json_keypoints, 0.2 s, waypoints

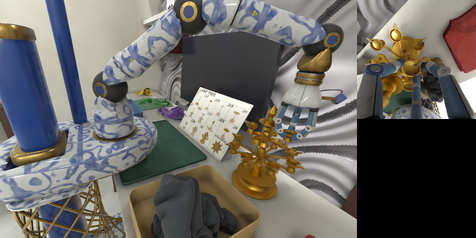R 506 -379 1041, 0 0 -100, -93 -37 0, 29, tips 0 -36 147, 14 8 147, -13 8 147. Base. Camera -2 -592 1255, 45 80 -39, 88 -48 4
{"arm": {"points": [505.8, -378.8, 1160.9, 528.5, -369.5, 1040.9, 483.1, -387.6, 1040.9], "thumb": [0.0, -35.7, 146.9], "index": [13.8, 8.0, 147.3], "middle": [-13.4, 8.3, 147.4]}, "base": [0.0, 0.0, 0.000]}

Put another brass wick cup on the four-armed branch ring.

{"arm": {"points": [510.0, -374.1, 1158.5, 525.7, -366.8, 1038.6, 494.3, -379.7, 1038.5], "thumb": [0.0, -21.5, 142.8], "index": [-0.9, -1.6, 138.7], "middle": [1.2, -2.4, 138.2]}}
